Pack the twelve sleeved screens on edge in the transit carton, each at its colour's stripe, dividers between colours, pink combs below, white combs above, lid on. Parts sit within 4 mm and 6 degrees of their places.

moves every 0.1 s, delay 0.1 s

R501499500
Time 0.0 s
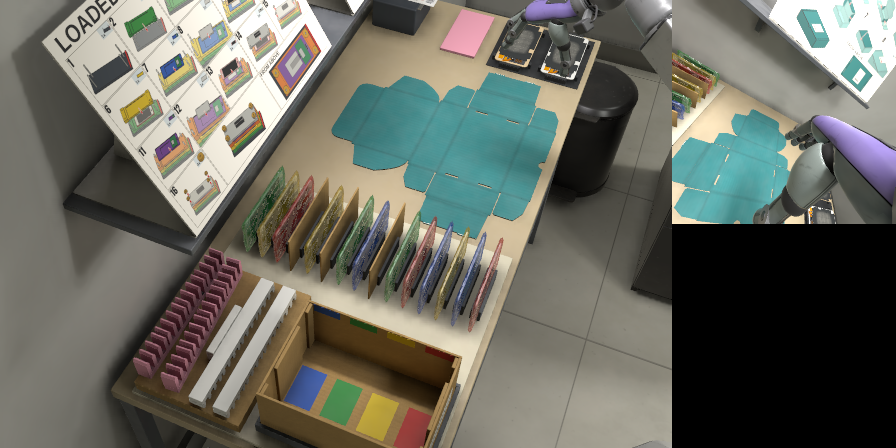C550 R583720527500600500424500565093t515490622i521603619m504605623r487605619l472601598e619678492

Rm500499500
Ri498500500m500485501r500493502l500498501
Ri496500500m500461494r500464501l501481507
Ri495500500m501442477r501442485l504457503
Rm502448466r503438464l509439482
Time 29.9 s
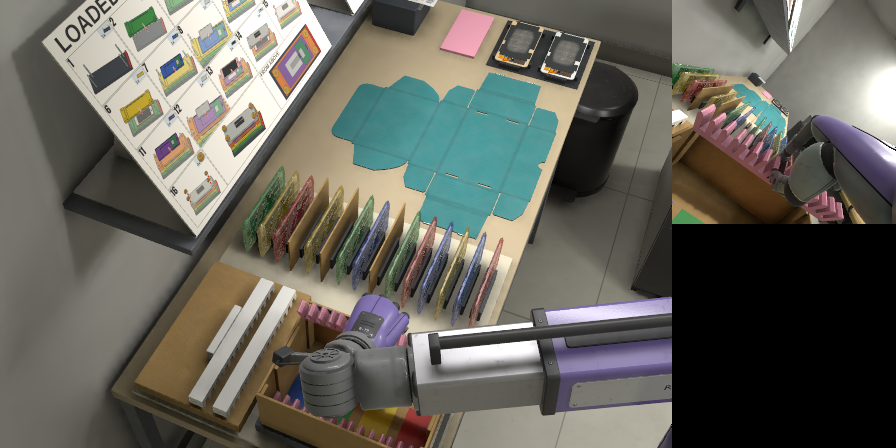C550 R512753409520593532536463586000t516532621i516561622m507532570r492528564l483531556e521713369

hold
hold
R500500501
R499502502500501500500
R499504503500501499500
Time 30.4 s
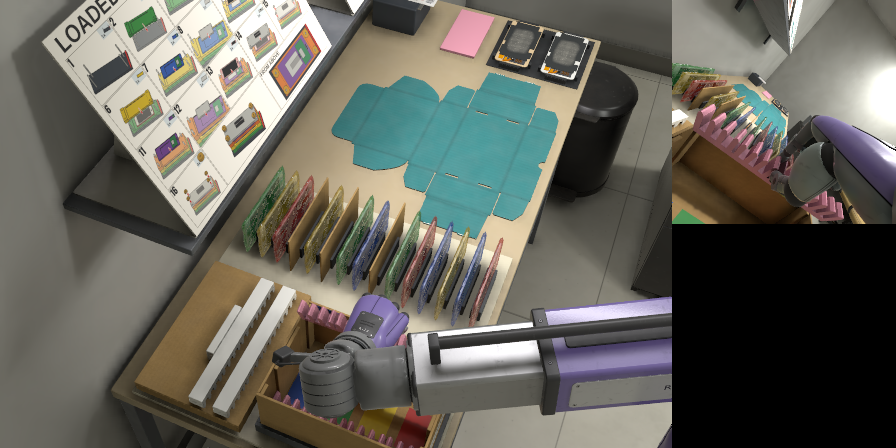C550 R512754409520593532536463586000t516532621i516561622m507532570r492528564l483531556e521713369

R499505502
R500505501
R499504501
R499504501500500501500
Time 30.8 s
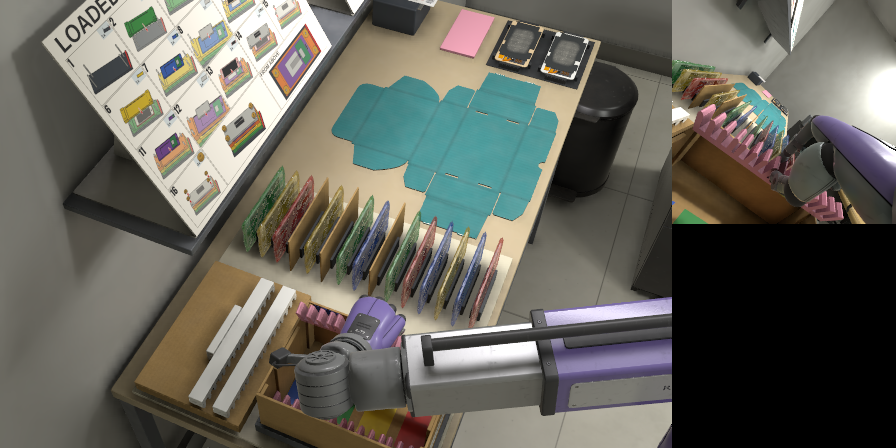C550 R512756410521593531536463585000t516532621i516561622m507532570r492528564l483531556e520715370

R499503501500500502500
R500503500501500503500
R501503498501500503500
R501503496500500503500
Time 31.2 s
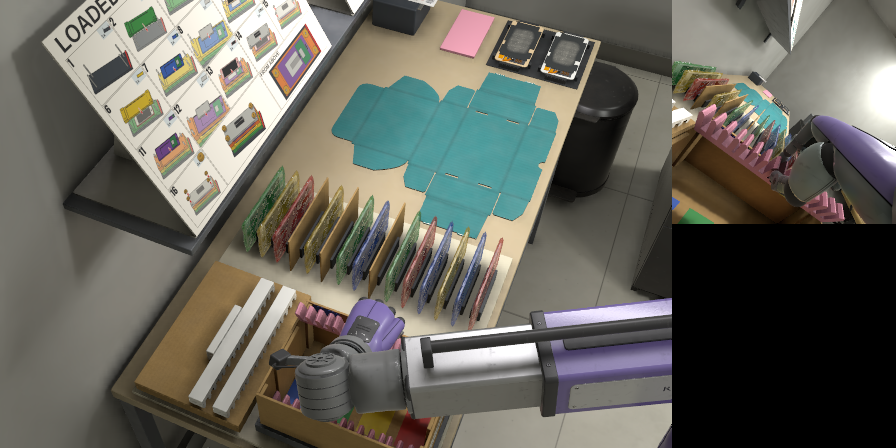C550 R511757410518593532538463585000t516532621i516561622m507532570r492528564l483531556e520717370

R501502497498500503500
R502502499495500504500
R503502502493500504500
R503503504493500504500
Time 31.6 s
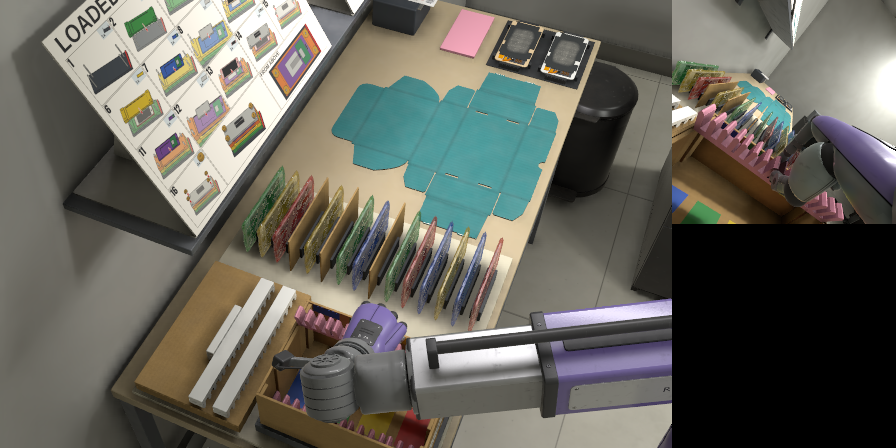C550 R511759409514595528539468586000t516532621i516561622m507532570r492528564l483531556e521716370

R503503504493500503500
R503502504494500503500
R502501502496500502500
hold
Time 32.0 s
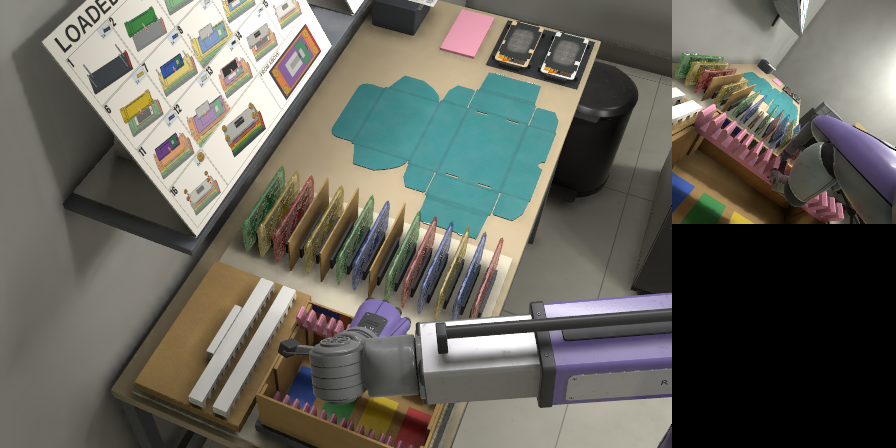C550 R512760410510597520540478589000t516532621i516561622m507532570r492528564l483531556e524714374

hold
hold
R502505502498500500500
R502512503497500501500
R502516503497499501500
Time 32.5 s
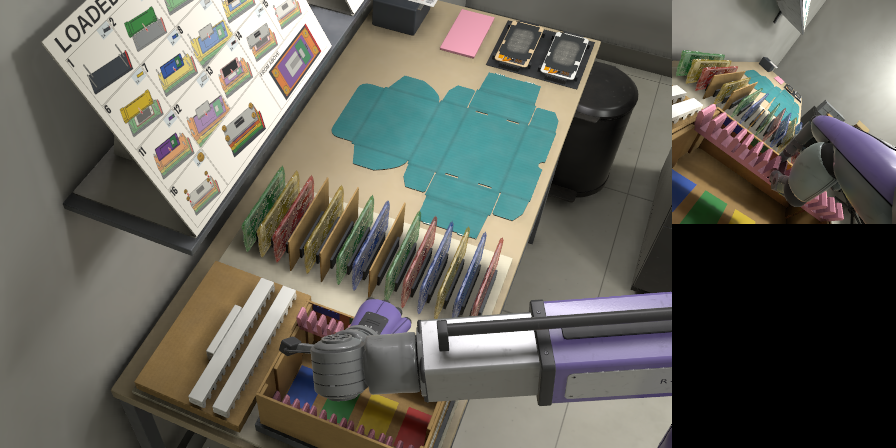C550 R512762410510598518540480589000t516532621i516561622m507532570r492528564l483531556e524714374

R502517503497499501500
R502518502497499501500
R502519502498500501500
R501521501
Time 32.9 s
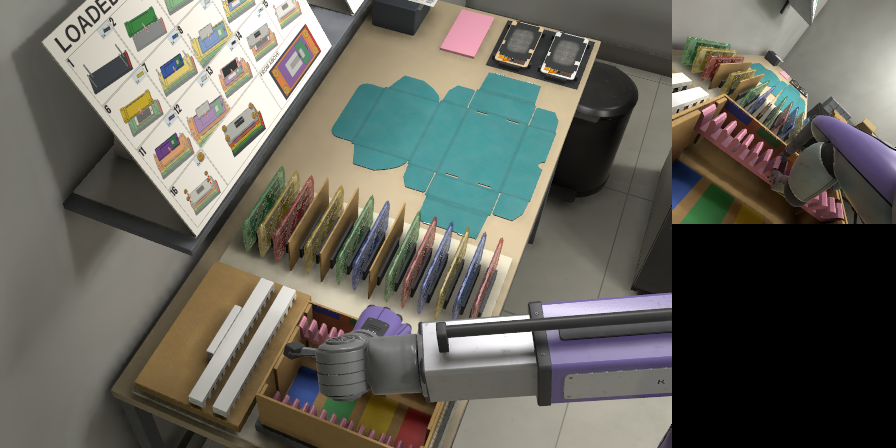C550 R512769411508599514540484590000t516532621i516561622m507532570r492528564l483531556e525719377

R501523501
R501523501
R501523501
R501521500
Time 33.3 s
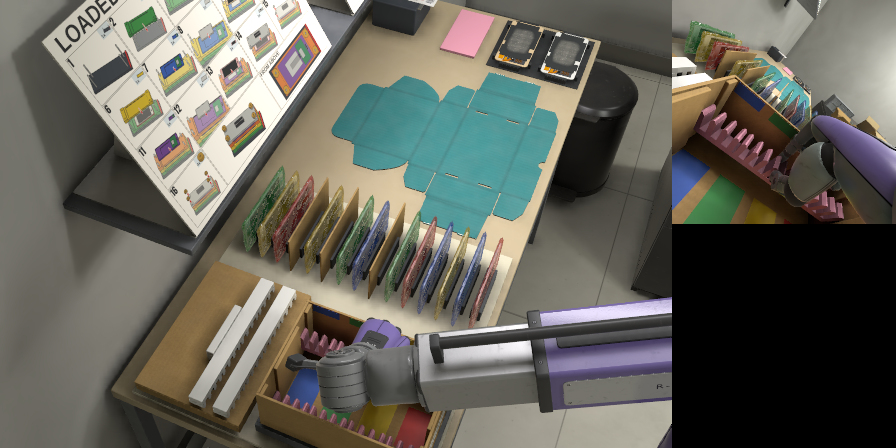C550 R512779411508599514540484590000t516532621i516561622m507532570r492528564l483531556e525727377

R501519500
R501511500
hold
R501500500
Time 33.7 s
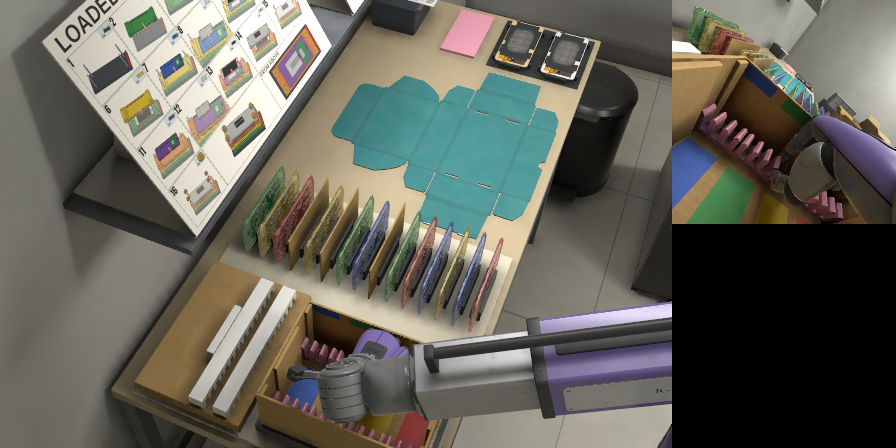C550 R512785411508599514540484590000t516533621i516561622m507532570r492528564l483531556e525733377

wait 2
R501500500501500500500t501504499i501495499r500500499
Rt500499500i500499500r500500501
R501500500502500500500i500501500r499500500
R501500500503500500500t500499500r500500499
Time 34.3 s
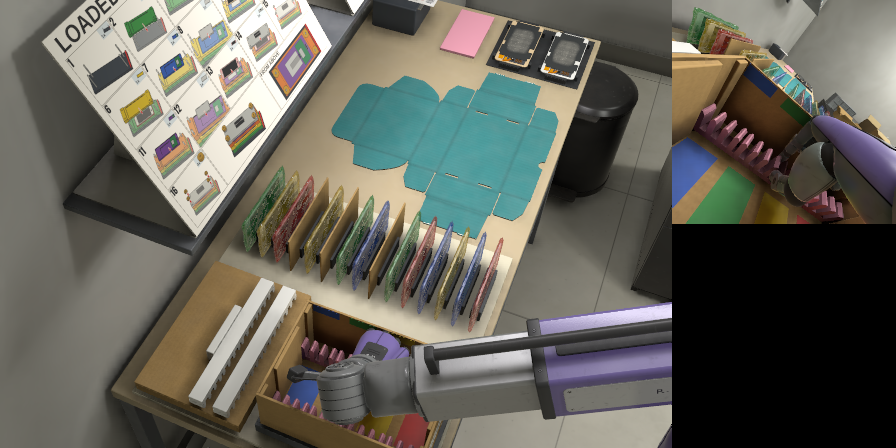C550 R512785411508599515540483590000t516532621i516563622m507532570r492528564l483531556e525733377

R501500500503500500500t500499500i500501500r500500499
R501498500502500500500t500499500
R501491500t500497500i500502500
R500482500i500502500
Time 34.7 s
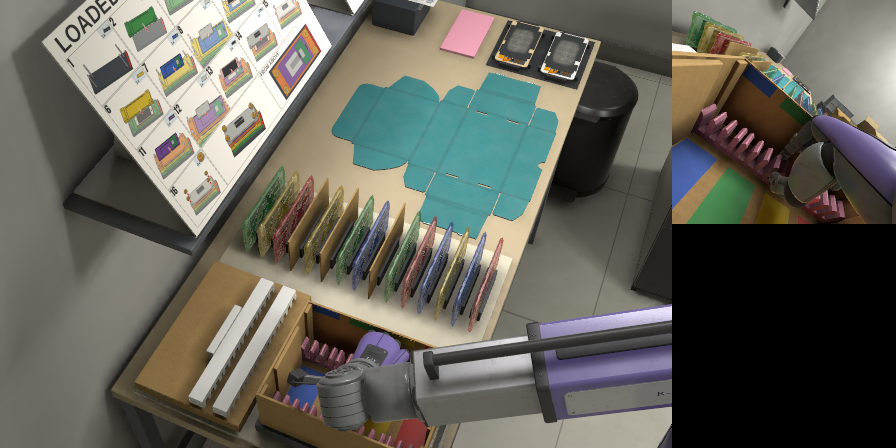C550 R512785411508598518540480590003t516530621i516565622m507532570r492528565l483531556e525734375

R500475499t500498500
R499471498m500500501r499500500l500500501
R498461494t500497500i499503500m500500503r500501506l500500506
R497454492m500502510l500499507
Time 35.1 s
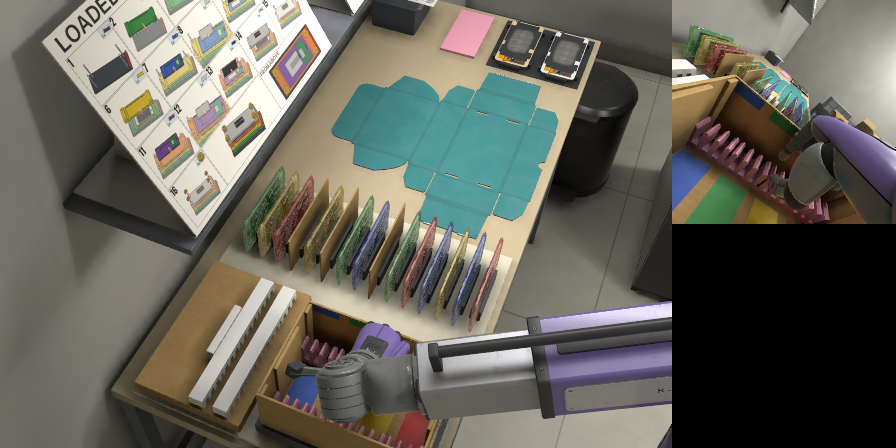C550 R512777410508598518540480590006t516528621i516566622m507532570r492528565l483530556e525727375

R498457492i499503501m500501507l500501509
R498467494t500498501m500503511r500501503l500501505
R499481497i500501500r500501503l500501504
Ri500501500m499502507r499501503
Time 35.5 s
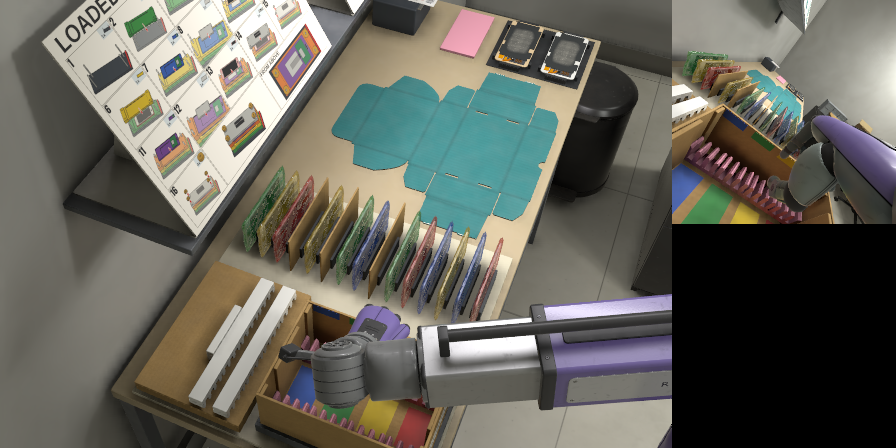C550 R511761407508598518540480590012t515525621i515570623m507533579r492530572l482531564e524714372

Rm499502504r499501503l500501502
Rr499501503l500501502
Rr500501503l500501502
Rt500499500i500502500m500501501
Rt499492501i501510500m500505507
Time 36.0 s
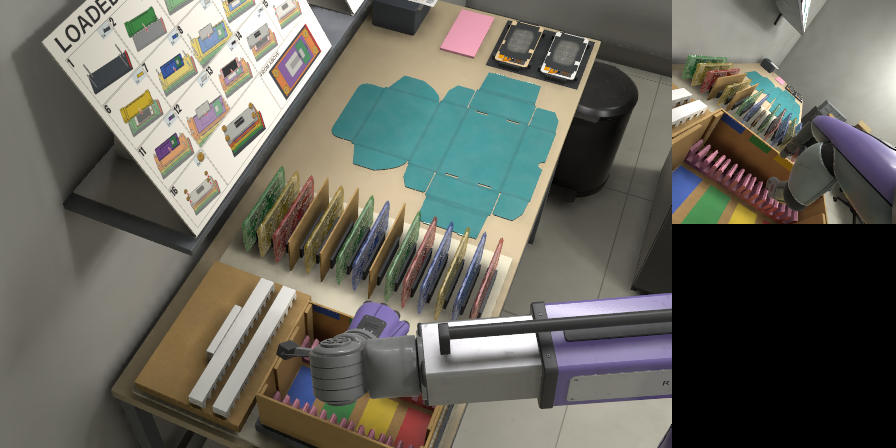C550 R510759407508598518540480589015t515524622i515571623m506536586r491531577l482532568e524712372

Rt499480502i502520499m499520527l500500501
Rt500474501i505526497m499547535l500500502
Rt500474499i505524496m501557528
Ri506515497m502547512l500501502
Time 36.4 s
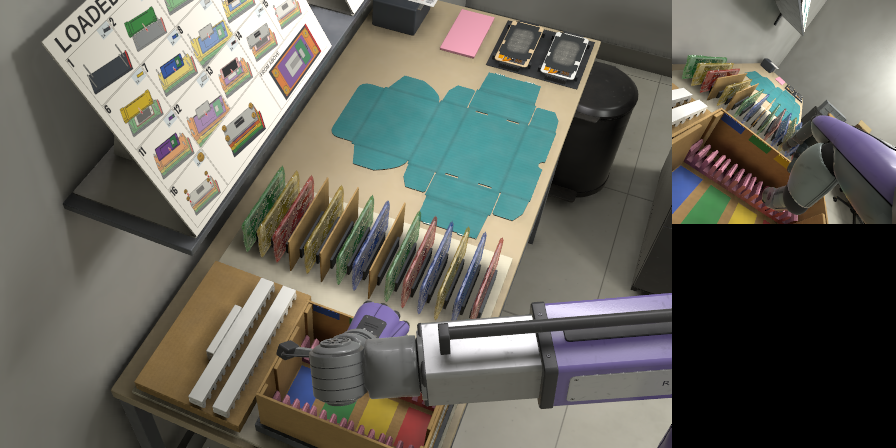C550 R510759407508598518540480589050t514507624i517589622m505555612r491532578l482532569e524712372

Rt500491498m501528501
hold
hold
Ri501500500 B498497500
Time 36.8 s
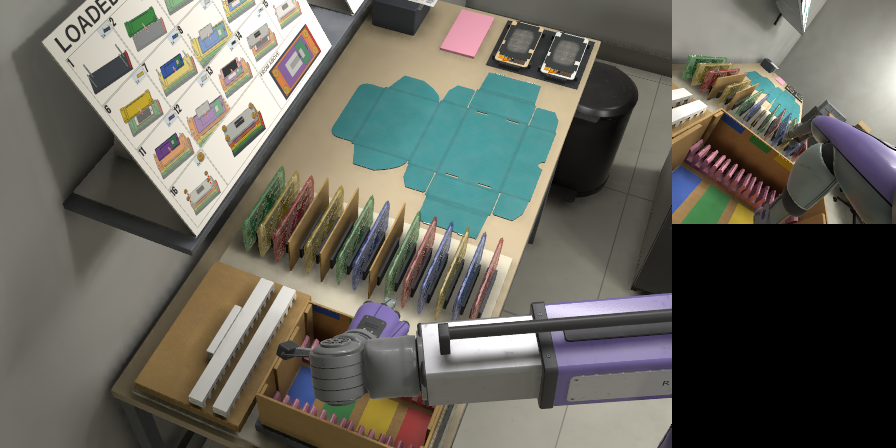C550 R510759407508598518540480589093t515491622i523603619m506603623r491532578l482532570e524712372

B493489500
B486477500
B480465500
B474456500
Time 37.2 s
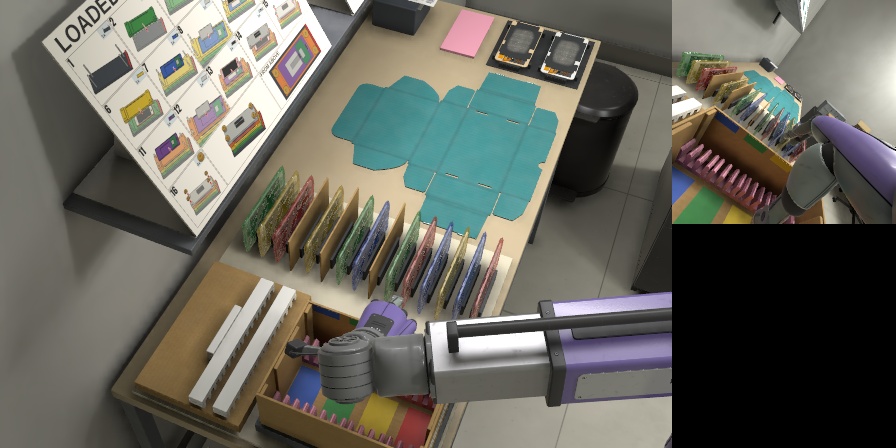C550 R515759409509598519540480589093t515490622i524603619m506605623r491532578l482532570e529712374

R501499500 B470450500
B467446499
B467446499
B469448500
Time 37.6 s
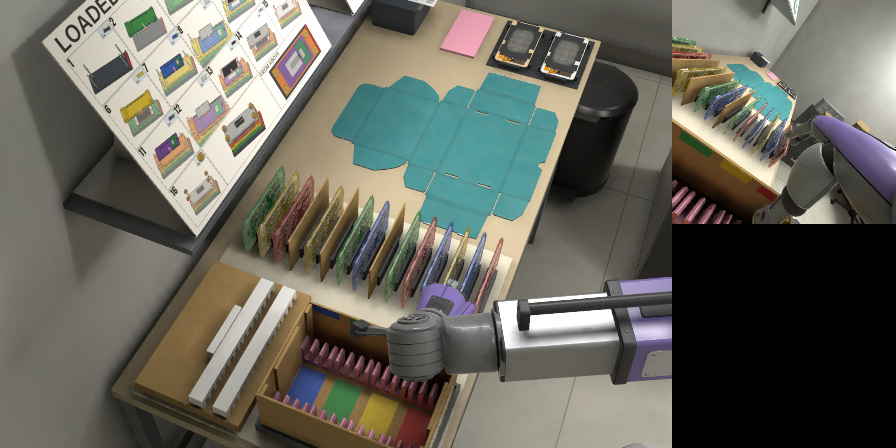C550 R538759416508598518540480589093t515490622i524603619m506605623r491532578l482532570e551712381

B473454500
B478463500
B484473500
B491485500
